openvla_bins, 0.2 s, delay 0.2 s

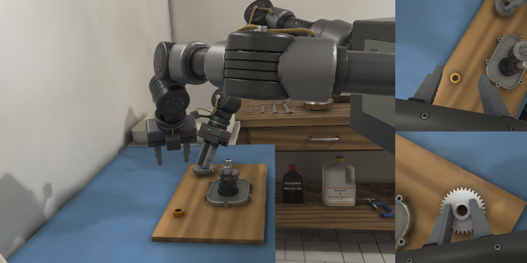R 18 100 1279, -35 94 1, -52 -21 83, 25. L -60 65 993, -1 69 72, 99 -12 12, 54. Camera 511, -8 -96 -28

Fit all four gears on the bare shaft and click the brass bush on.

139 112 99 127 119 125 0 128 128 128 128 128 128 125
